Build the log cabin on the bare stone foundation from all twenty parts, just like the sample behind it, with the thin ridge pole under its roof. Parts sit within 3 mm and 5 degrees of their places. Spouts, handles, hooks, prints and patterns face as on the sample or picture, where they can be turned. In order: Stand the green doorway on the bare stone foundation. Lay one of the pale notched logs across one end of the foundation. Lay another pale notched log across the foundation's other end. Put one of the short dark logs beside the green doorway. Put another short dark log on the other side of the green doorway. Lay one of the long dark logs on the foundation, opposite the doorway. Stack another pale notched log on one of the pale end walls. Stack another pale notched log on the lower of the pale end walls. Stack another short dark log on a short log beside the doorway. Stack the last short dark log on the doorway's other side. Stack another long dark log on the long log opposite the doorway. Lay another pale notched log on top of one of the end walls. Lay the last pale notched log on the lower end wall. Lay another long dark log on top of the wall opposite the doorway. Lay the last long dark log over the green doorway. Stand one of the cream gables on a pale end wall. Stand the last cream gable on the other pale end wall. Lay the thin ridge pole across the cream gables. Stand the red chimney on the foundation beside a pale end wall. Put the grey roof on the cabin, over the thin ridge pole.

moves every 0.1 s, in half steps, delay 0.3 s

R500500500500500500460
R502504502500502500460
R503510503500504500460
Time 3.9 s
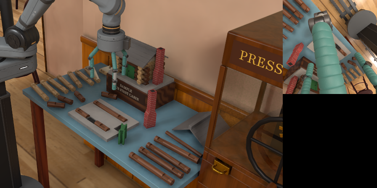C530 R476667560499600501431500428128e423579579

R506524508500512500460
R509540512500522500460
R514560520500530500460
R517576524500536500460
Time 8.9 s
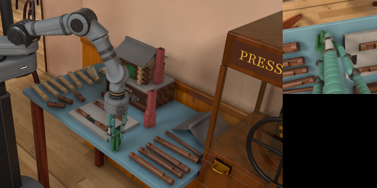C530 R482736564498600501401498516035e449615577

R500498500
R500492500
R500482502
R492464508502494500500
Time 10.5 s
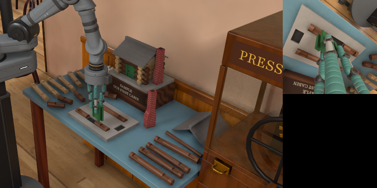C530 R455723601499600501422500438033e436593605

R500504502
hold
hold
R500500500
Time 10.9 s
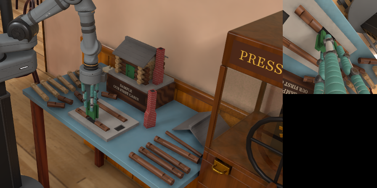C530 R451726606498600501430500428033e437595607

R498504498498498498500
R498508498
R498510500
R500510500
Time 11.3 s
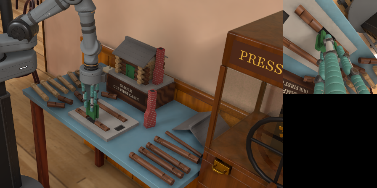C530 R451726606498600502430500429033e437595607

R500512500
R500512500
R500510500
R500510500
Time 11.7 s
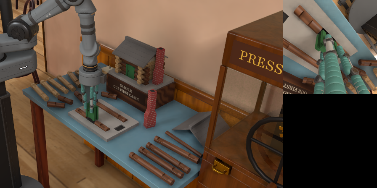C530 R451729606499600501431500428033e439597607

R500512500
R500512500
R500510500
R500508500
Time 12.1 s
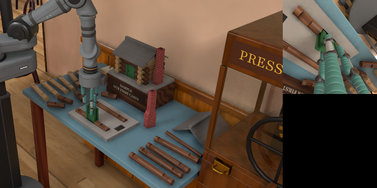C530 R451731606499600501431500428033e440599607

hold
R500500500
hold
hold
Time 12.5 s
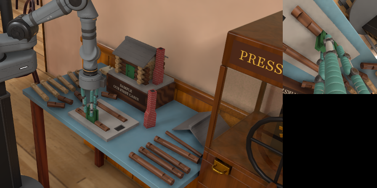C530 R451733606499600501431500428033e441601607

hold
hold
hold
R500500500500500500515
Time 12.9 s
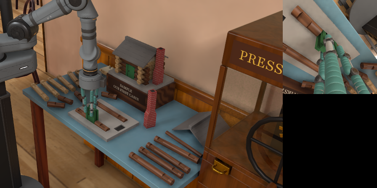C530 R451733606499600501431500428033e440601607

hold
hold
hold
hold
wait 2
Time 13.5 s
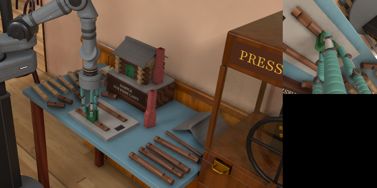C530 R451733606499600501431500428046e440601607

hold
R500494500
R500486500
R500472500
R496458499
R485446495
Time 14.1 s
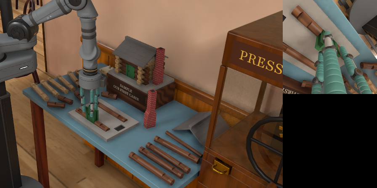C530 R451731606499600501431500428048e440599607

R472446489
R454464486
R443488481500500502500
R455504484e486496491
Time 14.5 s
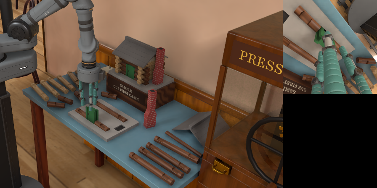C530 R449722605500600501431500428048e435593607

R473510492e495510497
R486508499500500502500e498508500
hold
hold
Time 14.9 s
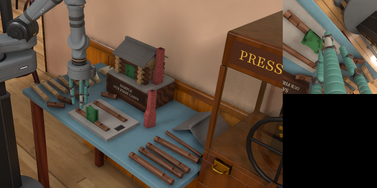C530 R439720602499600501431500428048e429587604

hold
hold
B501500503
B502500509
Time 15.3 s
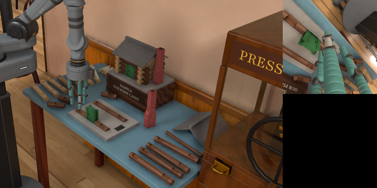C530 R438720602499600501431499428048e428588604

B503500517
B504500524
B506500530
B507500536
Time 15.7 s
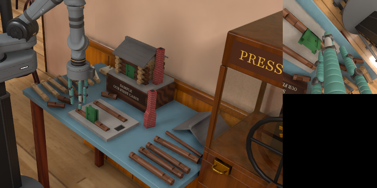C530 R439720603498600501432499427048e429588605

B509499543
B510499549
R500500500 B512499554
B513497559
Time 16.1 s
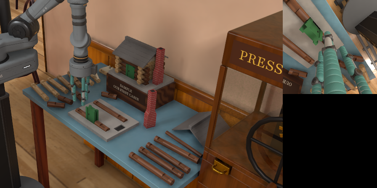C530 R440721612498600500439499420048e430588611

B514496564
B515496568
B517495572
B518494576
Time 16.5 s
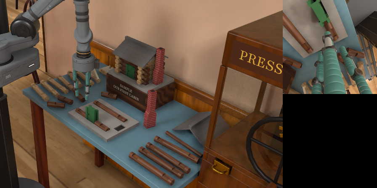C530 R441721627498600500456499410048e431588626

B518492579
B518490581
B519489583
B519488584
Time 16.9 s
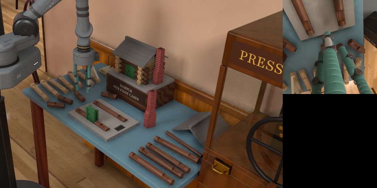C530 R439721641498600500474499403048e430588636

B518486585
B516485585
B515484584
B514484583
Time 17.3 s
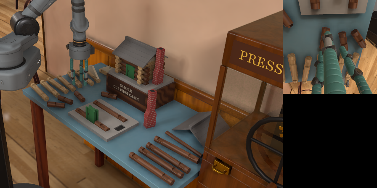C530 R430721657498600499502499400048e421588651

B514483582
B512483580
B510483578
B508483575
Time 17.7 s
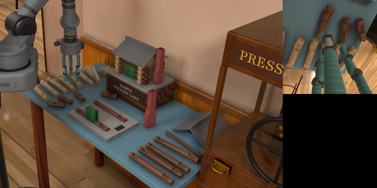C530 R418721666499600499524499403048e413588658

B506484571
B505486566
B505487561
B503487557
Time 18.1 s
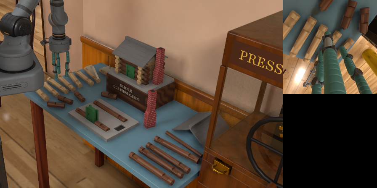C530 R403721671499600498546499411048e400588662

B502489552
B502491546
B501492540
B500493534
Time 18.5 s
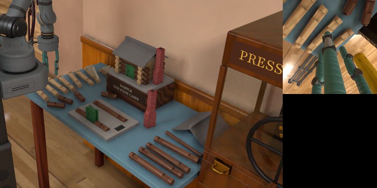C530 R388721671499600498563499422048e385588662

B500494528
B501496521
B500497514
B499499507
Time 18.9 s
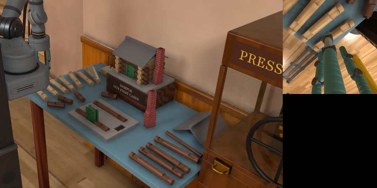C530 R380721670499600498570499429048e378588661

hold
hold
hold
hold
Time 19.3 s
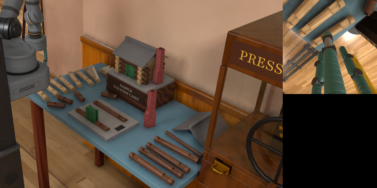C530 R377721670500600498573499431048e375588660

hold
R500502500500496500509
R500504500500490500500
R500508500500478500500
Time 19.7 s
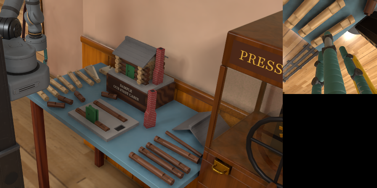C530 R377721670499600498573499431048e375588660

R500512500502466500500
R502518500502452500500
R502522498502444500500e497522495
R502522498502438500500e501522496
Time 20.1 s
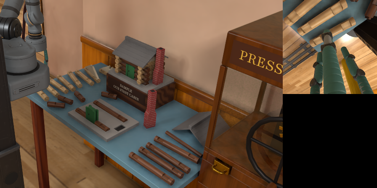C530 R377722670500600498580499440057e375589661

R499522496502436500500e506522508
R502524500502434500500e505522505
R503524503500436500500e500526500
R500522498500436498500e498522502
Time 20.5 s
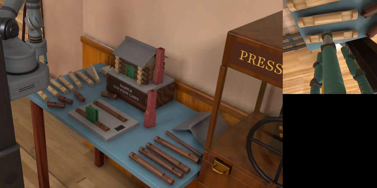C530 R377727669499600500599501485057e376594663

R498522498502436498500
R502524498502438500500e503524495
R504524501500444500500e500524492
R502520500500462500500e499522496
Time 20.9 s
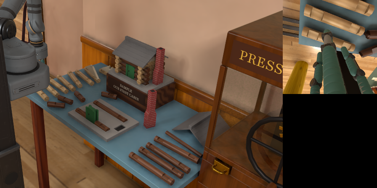C530 R377732669499600501594501533057e377599664

R500514500500478500500e499514496
R500508500e497508495
Re498504500
hold
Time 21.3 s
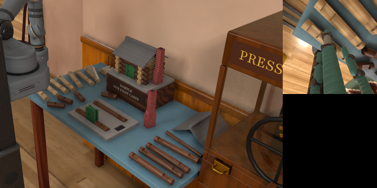C530 R377736669498600500581502559057e377603663

hold
hold
hold
Re502500502
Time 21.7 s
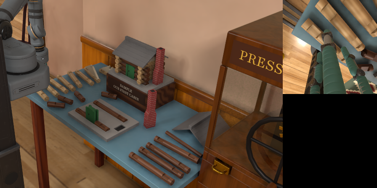C530 R378737669498600500579501561057e377604663

Re504500509
hold
R500500500
R501506496500500498500
R502514490499500496500
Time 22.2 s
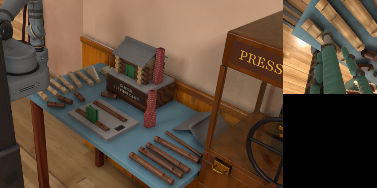C530 R377737669498600500580501561057e378604664

R501520488497500497500
R499518494
R502520500
R502522500
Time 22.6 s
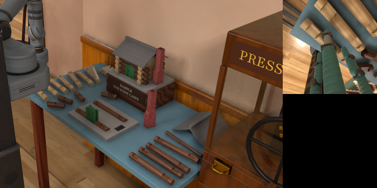C530 R378739668500600500579500561057e375607661

R500520500500500498500
R500516500
R500510500
hold
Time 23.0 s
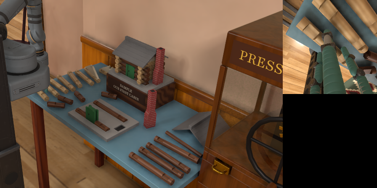C530 R378744667500600499580501561057e375612659

hold
hold
hold
hold
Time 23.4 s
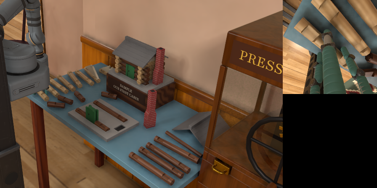C530 R378746667500600499579500561057e374613658

hold
R502500502
hold
hold
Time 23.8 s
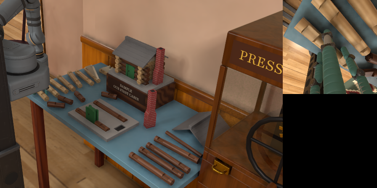C530 R378746667500600499579500561057e374613658

hold
R500498500500500500471
hold
R500500500
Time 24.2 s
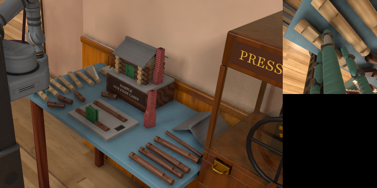C530 R378746668500600499579500561057e374613659

hold
hold
hold
hold
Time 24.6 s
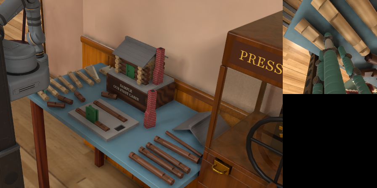C530 R378746668500600499579500561040e374613659

hold
R500496500
R500488500
R503474497
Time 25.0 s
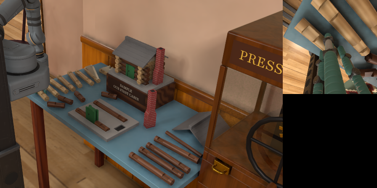C530 R378746668500600499579500561039e374613659

R510456492500504500500
R530446478500512500500
R558446462500522500500
R580452446498532500500
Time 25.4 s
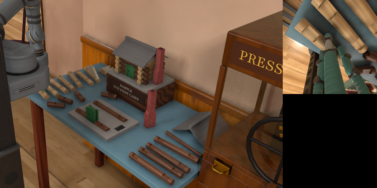C530 R379740667501600499580500560039e375608657

R592460439498538502500
R597464436498538500500
R599468434498538500500
R599468432498540500500
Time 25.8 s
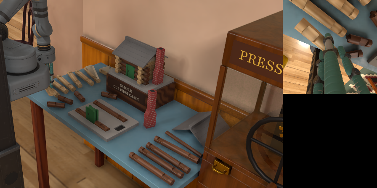C530 R394729657500600500591500541039e388597649

R599470434498540500500
R601472435498540500500e551480436
R601474435498540498500
R599474432500540498500
